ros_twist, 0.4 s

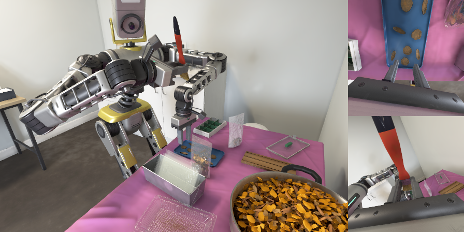R 443 -119 396, 5 100 -7, 97 -7 -25, 25. L 362 -8 53, 1 0 -100, -6 -100 0, 38. Base. Camera 845 -591 520, -62 66 -42, 74 67 -4

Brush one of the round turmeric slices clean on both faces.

right_twist: {linear: {x: 0.000, y: 0.000, z: 0.000}, angular: {x: 0.00, y: 0.00, z: 0.00}}
right_gripper: {position: 0.015}
left_twist: {linear: {x: -0.003, y: 0.000, z: -0.022}, angular: {x: 0.01, y: 0.02, z: 0.00}}
left_gripper: {position: 0.038}
cmd_vel: {linear: {x: 0.000, y: 0.000}, angular: {z: 0.000}}
